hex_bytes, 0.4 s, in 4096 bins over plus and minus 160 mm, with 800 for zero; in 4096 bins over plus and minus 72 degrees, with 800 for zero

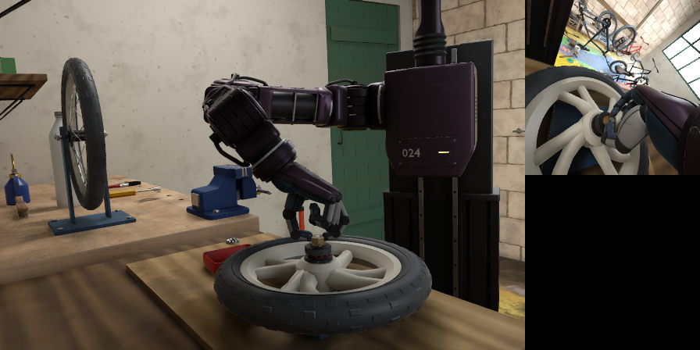R 67 170 569, 1 100 0, 100 -1 -6, 6, tips 14 26 90, 16 51 92, 6 38 52, -9 35 47, -18 35 43. Base. Camera 278, -1 12 99, 100 6 0

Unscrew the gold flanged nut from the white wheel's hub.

7FF7E97FC808800BDAD377FC7628277FA8938268008008008027F3803800800800800800800
